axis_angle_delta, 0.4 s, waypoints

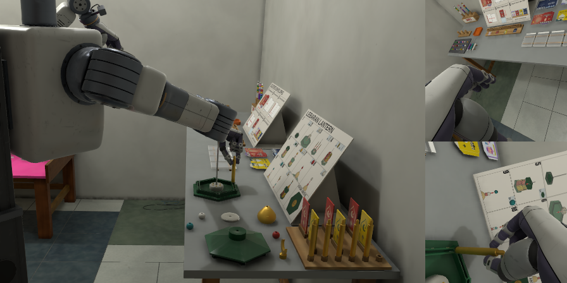R 669 -98 94, -15 -45 -88, 94 -34 2, 4, tips 16 33 124, 16 59 126, 7 45 63, -10 43 56, -22 41 51. L 503 368 404, 0 0 -100, -100 0 0, 96, tips 15 12 123, 21 -106 124, 4 -106 125, -13 -107 122, -28 -104 102. Base. Camera -420 -868 528, 75 60 -27, 63 -77 4

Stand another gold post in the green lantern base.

right position: 0.0 0.0 0.0; gripper: 1.1; thumb: 0.0 -0.4 0.0; index: -0.1 0.8 0.0; middle: 0.0 -0.1 0.7; ring: 0.0 -0.3 0.6; little: 0.0 -0.2 0.5
left position: 0.0 0.0 0.0
base: 0.0 0.0 0.0
